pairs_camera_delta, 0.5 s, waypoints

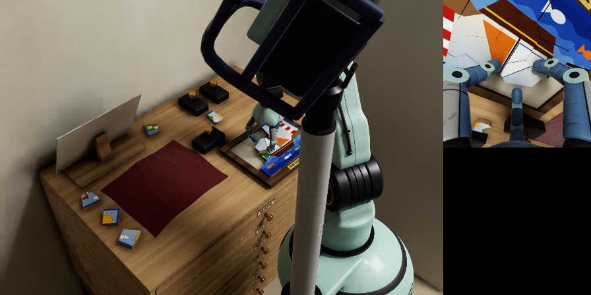R 139 -23 1469, 0 73 68, -69 49 -53, 51, tips 0 -34 147, 29 17 147, -29 16 146. Base. Camera 1027, 0 -73 -69

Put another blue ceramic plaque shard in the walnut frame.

position x=-24 y=-43 z=-30 rotation rx=+0.1 ry=-2.0 rz=-1.9 grip=+74 thumb thumb_x=+0 thumb_y=-37 thumb_z=-1 index index_x=+32 index_y=+19 index_z=+0 middle middle_x=-32 middle_y=+19 middle_z=+0 | base forward=+0 left=+0 turn_left=+0.0
